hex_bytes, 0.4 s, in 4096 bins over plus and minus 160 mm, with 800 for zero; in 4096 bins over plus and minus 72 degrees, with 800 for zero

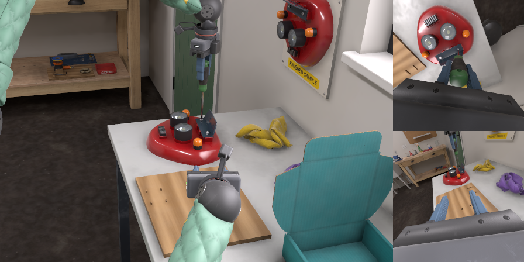R 53 645 1019, -4 27 96, 100 1 4, 50. L 43 611 1531, -1 100 2, 45 -1 89, 32. Camera 1608, 2 47 88, 100 -4 0

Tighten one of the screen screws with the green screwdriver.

8008008008008008008B98167E7801800800800FFC
